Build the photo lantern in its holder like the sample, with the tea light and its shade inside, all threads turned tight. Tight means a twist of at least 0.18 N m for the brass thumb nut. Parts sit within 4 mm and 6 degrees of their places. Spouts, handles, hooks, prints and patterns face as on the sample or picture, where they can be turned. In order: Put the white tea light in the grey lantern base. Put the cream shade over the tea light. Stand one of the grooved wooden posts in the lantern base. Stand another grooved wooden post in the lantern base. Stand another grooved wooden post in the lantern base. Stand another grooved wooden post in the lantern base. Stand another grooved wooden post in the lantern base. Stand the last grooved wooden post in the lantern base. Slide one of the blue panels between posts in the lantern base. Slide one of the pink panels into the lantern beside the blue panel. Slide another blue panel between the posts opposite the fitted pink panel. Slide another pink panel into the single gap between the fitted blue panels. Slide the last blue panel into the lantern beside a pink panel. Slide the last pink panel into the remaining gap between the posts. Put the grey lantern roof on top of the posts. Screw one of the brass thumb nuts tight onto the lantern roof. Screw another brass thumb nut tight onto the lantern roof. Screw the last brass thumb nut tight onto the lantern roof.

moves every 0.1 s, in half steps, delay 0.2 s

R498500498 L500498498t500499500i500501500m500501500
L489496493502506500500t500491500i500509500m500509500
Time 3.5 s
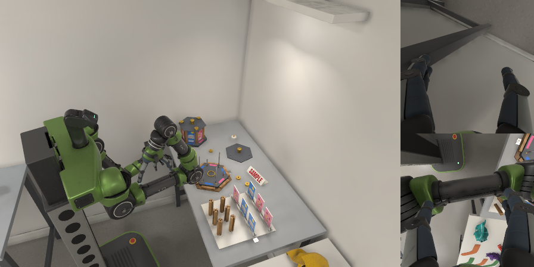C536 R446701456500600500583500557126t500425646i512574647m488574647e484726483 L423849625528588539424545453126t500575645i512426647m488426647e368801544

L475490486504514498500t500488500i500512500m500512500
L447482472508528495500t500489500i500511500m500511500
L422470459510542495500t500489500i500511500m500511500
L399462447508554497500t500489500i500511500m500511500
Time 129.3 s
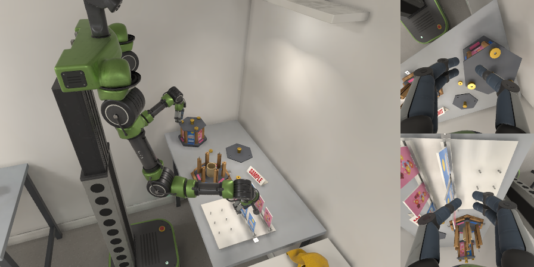C536 R549750442486597521408495461020t500481645i512518647m488518646e457699440 L463733612500600500527500596029t500524645i512477647m488477647e392702545

hold
hold
hold
hold
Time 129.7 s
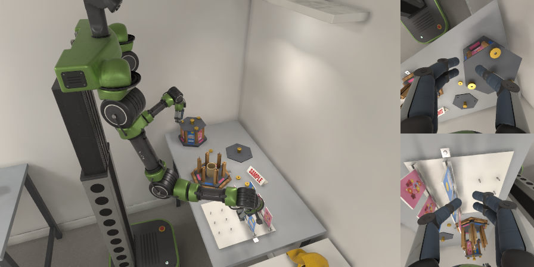C536 R551751437486596523406495466020t500481645i512518647m488518646e458698439 L463733612500600500527500596029t500524645i512477647m488477647e392702545

hold
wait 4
R510500503500500502500
R523504508
R541508514498500504500
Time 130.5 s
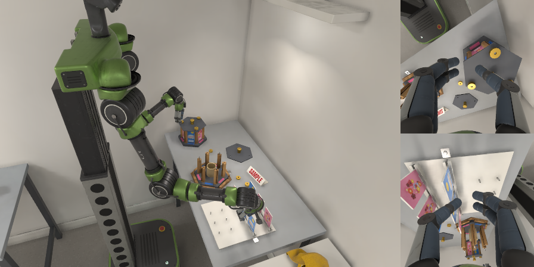C536 R551751437486596523406495466020t500481645i512518647m488518646e458698439 L463733612500600500527500596029t500524645i512477647m488477647e392702545

R550514518497500506500
R544524516
R529534510498500504500
R512536505
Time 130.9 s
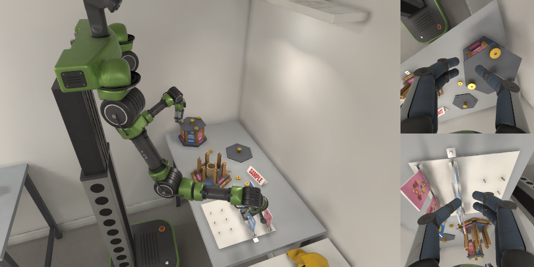C536 R558753439483596522406491466020t500481645i512518647m488518646e467695438 L463733612500600500527500596029t500524645i512477647m488477647e392702545

R502530502
R498520500
hold
R498502500
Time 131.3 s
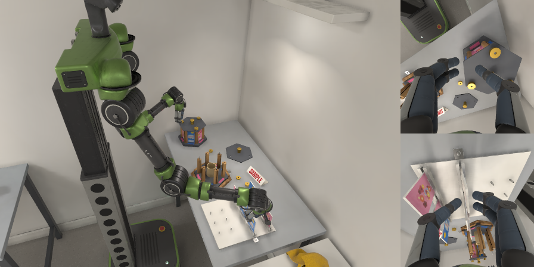C536 R561759440482596521407490466020t500481645i512518647m488518646e470694438 L463733612500600500527500596029t500524645i512477647m488477647e392702545

Rt500504500i500496500m500496500
Rt500505500i500495500m500495500
Rt500505500i500495500m500495500
Rt500505500i500495500m500495500
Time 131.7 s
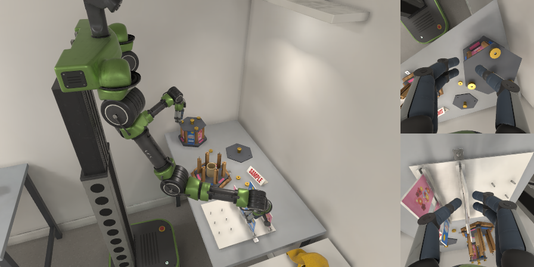C536 R561760440482596521406490466017t500482645i512516647m488516647e470694438 L463733612499600500527500596029t500524645i512477647m488477647e392702545

Rt500505500i500495500m500495500
Rt500505500i500495500m500495500
Rt500505500i500495500m500495500
Rt500505500i500495500m500495500
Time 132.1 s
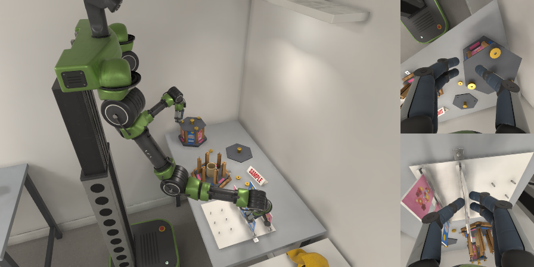C536 R561760440482596521406490466004t500489645i512510647m488510647e470694438 L463733612500600500527500596029t500524645i512477647m488477647e392702545

Rt500504498i500497498m500497498
Rt500512493i500491495m500491495
Rt500519489i500485492m500485492
Rt500520488i500484492m500483492
Rt500519489i500484492
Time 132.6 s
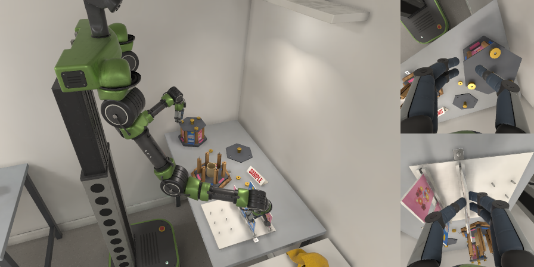C536 R561760440482596521406490466000t500492645i512508646m488508646e470694438 L463733612499600500527500596029t500524645i512477647m488477647e392702545

hold
Rt500518490
R498500500
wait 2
R498500500
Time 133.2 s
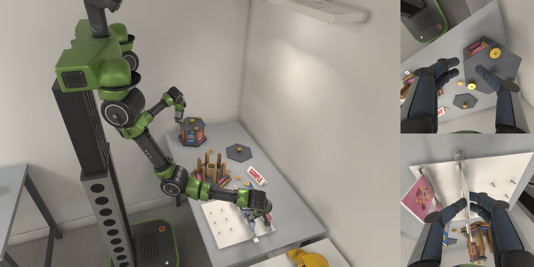C536 R560760440482596521406490466000t500493644i512508646m488508646e470694438 L463733612500600500527500596029t500524645i512477647m488477647e392702545

hold
hold
R498492500 L499498484500506498500
R498482500500498500500 L503498464500514498500
R496466500500494500500 L506500427500526500500
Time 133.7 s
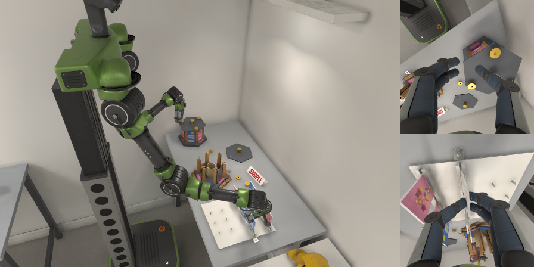C536 R561760440482596521406490466000t500493644i512508646m488508646e470694438 L463733611500600500528500596029t500524645i512477647m488477647e392702545

R492456501498486502500 L509500399500536500500
R488454503493470507500 L511498375500544500500
R483460508487454511500 L512498364498548498500
R479466510481436514500 L512500364498548498500
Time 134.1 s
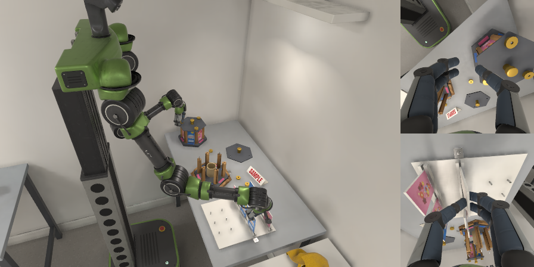C536 R560754440479596518410488459000t500493644i512508646m488508646e470693438 L465733596500600501545499589029t500524645i512477647m488477647e382700543

R475472512477426514500 L511500373498546498500
R471474515475420512500 L509500399498536498500
R469474515475420508500 L506500427498526500500
R469476513472420506500 L502500458498514500500
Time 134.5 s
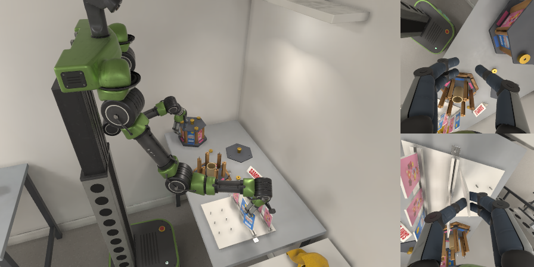C536 R556749441469595495434475429000t500493644i512508646m488508646e475691441 L467733574500600501567499574029t500524645i512477647m488477647e372698548

R467478513472420504500
R467478513472420500500
R465478511472420498500
R467478511471418494500
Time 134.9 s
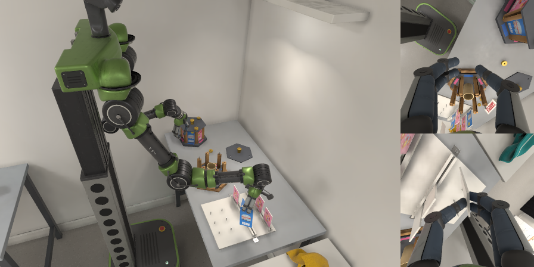C536 R551745443476591466474461412000t500493644i512508646m488508646e473692446 L468733569500600500571500570029t500524645i512477647m488477647e371698550

R465478511471418492500
R465478509473418490500
R465478509475420488500
R464478507479420488500
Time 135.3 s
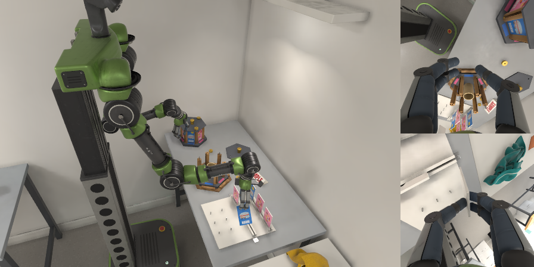C536 R546742444502584446514446417000t500493644i512508646m488508646e462697450 L468733569500600500571500570029t500524645i512477647m488477647e371698550

R464478507481418488500
R462478505483416489500
R462476505483416491500
R462476503485416493500
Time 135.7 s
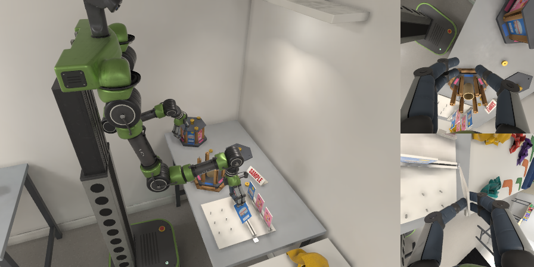C536 R541738445535576446545435439000t500493644i512508646m488508646e446701449 L467733569500600500571500570029t500524645i512477647m488477647e371698550

R462474503488416495500
R462474503488416499500t500517491i500483492m500483491
R462474503488414501500
R462474503486414503500
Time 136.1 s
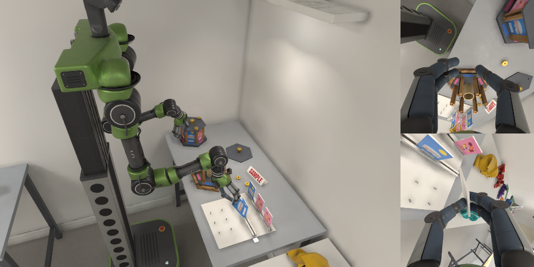C536 R535733447561571465566430473000t500493644i512507646m488508646e431703446 L467733569500600500571500570029t500524645i512477647m488477647e371698550

R462474503486414503500
R462472503484416505500
R462472503482416506500
R464472505481416508500
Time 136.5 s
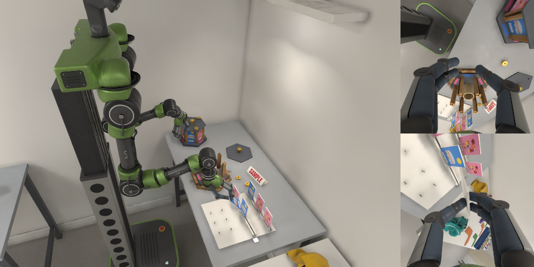C536 R529729448571571493571431514000t500492644i512507646m488507646e421703445 L467733569500600500571500570029t500524645i512477647m488477647e371698550

R466472503481416508500
R466474505479418508500
R466474505477418508500
R468474505473418508500
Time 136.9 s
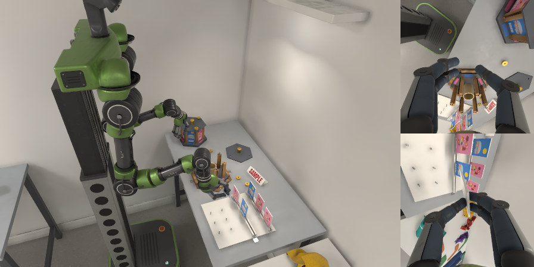C536 R523724449564574519557437554000t500492644i512507646m488507646e417702445 L467733569500600500571500570029t500524645i512477647m488477647e371698550

R470472505471418511500
R470472507471420511500
R470474507469420513500
R472476506467424513500
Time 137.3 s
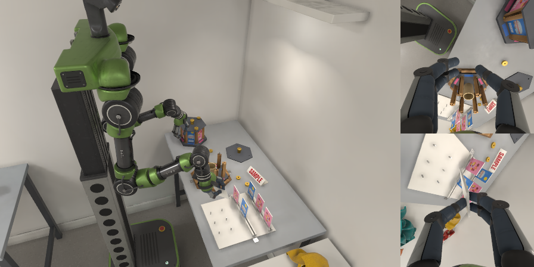C536 R518720450547582533526451583000t500492644i512507646m488507646e419702446 L467733569500600500571500570029t500524645i512477647m488477647e371698550

R474478506469430513500
R478480506475444510500
R484486505481460508500
R490492503488476505500
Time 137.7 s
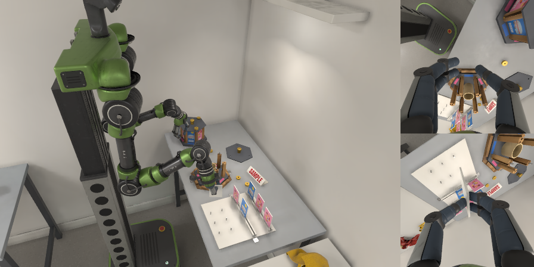C536 R513717451526591533491468594000t500492644i512507646m488507646e422703445 L468733569500600500571500570029t500524645i512477647m488477647e371698550

hold
hold
hold
hold
